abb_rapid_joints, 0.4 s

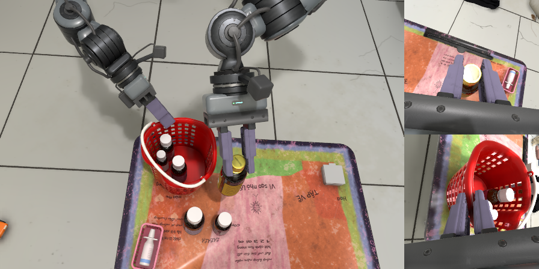R joints -2 -1 -19 78 -31 -31 107, 446 52 374, 41 63 -66, 71 23 67, 13. L joints 49 39 -84 94 -4 -63 -85, 613 193 520, 76 15 -63, 19 -98 0, 25. Torso joints 119. Camera 804 115 982, -47 3 -88, -3 100 5
T_ROB_R: MoveAbsJ [-1.7,-0.9,-19.2,77.7,-31.2,-30.6,107.0], vmax, fine, tool0;
T_ROB_R: g_MoveTo 12.7;
T_ROB_L: MoveAbsJ [49.2,39.2,-84.1,93.8,-3.5,-63.3,-84.7], vmax, fine, tool0;
T_ROB_L: g_MoveTo 25.4;
Set_torso [119.0];

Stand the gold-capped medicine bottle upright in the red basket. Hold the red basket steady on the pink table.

T_ROB_R: MoveAbsJ [-1.7,-0.9,-19.3,77.6,-31.0,-30.5,106.8], vmax, fine, tool0;
T_ROB_R: g_MoveTo 9.1;
T_ROB_L: MoveAbsJ [53.6,43.0,-99.5,107.3,9.3,-60.1,-94.2], vmax, fine, tool0;
T_ROB_L: g_MoveTo 21.0;
